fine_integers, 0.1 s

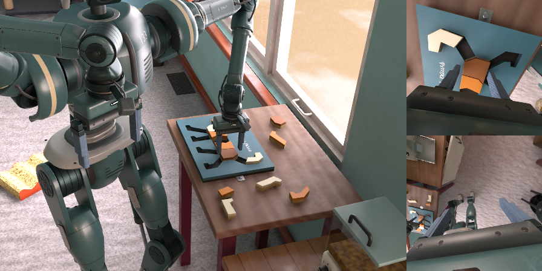R 386 -250 494, 0 0 -100, 0 -100 0, 110. L 150 394 49, 1 0 -100, -51 -86 0, 63. Base. Camera 1052 -715 1070, -56 61 -56, 72 69 3
38575,-24984,49442,-31412,-2,-2,11000,15002,39367,4918,-30280,8244,-93,6307,0,0,0

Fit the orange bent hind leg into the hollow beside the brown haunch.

38561,-24994,49447,-31412,-3,0,11000,18213,39589,5873,-29843,9720,-107,3438,-5,-1,1
